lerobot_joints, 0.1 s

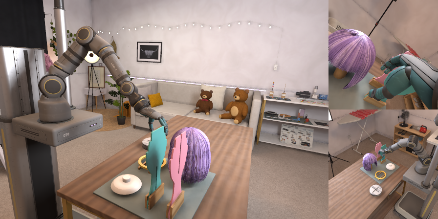R joints -54 32 -44 117 -1 -6 40, 553 91 231, 22 8 -97, 95 -24 20, 53, tips 13 6 104, 18 72 105, 3 72 105. Torso joints 584. Base. Camera 874 -575 522, -40 88 -25, 90 42 5
{"j1.pos": -53.8, "j2.pos": 31.9, "j3.pos": -44.5, "j4.pos": 116.8, "j5.pos": -1.2, "j6.pos": -5.7, "j7.pos": 40.1, "grip.pos": 66, "thumb_x.pos": 12.9, "thumb_y.pos": 6.4, "thumb_z.pos": 104.5, "index_x.pos": 18.2, "index_y.pos": 71.8, "index_z.pos": 105.1, "middle_x.pos": 3.4, "middle_y.pos": 71.9, "middle_z.pos": 105.1, "t1.pos": 584.3, "forward.pos": 0.0, "left.pos": 0.0, "turn_left.pos": 0.0}

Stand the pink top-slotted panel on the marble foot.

{"j1.pos": -39.4, "j2.pos": 26.3, "j3.pos": -34.0, "j4.pos": 107.0, "j5.pos": -8.4, "j6.pos": 3.6, "j7.pos": 34.2, "grip.pos": 65, "thumb_x.pos": 13.0, "thumb_y.pos": 6.8, "thumb_z.pos": 104.5, "index_x.pos": 18.2, "index_y.pos": 71.5, "index_z.pos": 105.1, "middle_x.pos": 3.5, "middle_y.pos": 71.7, "middle_z.pos": 105.2, "t1.pos": 584.2, "forward.pos": -0.2, "left.pos": 0.0, "turn_left.pos": 0.0}
